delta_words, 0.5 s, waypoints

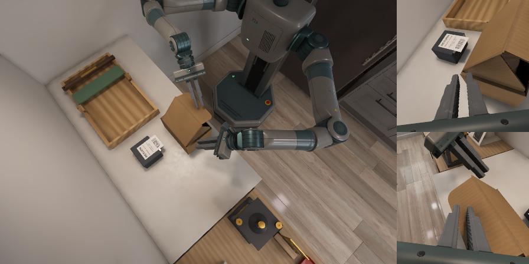R -3 818 399, 29 64 -71, -96 18 -22, 14. L -3 864 225, -73 68 11, 29 16 94, 14. Base. Camera 1069, -1 95 31, 100 1 0

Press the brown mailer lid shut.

R down 16 away 1 tipnear 2 ccw 4 tipleft 5 open 1 L left 74 down 13 away 39 tipnear 3 cw 17 tipright 4 B500500500
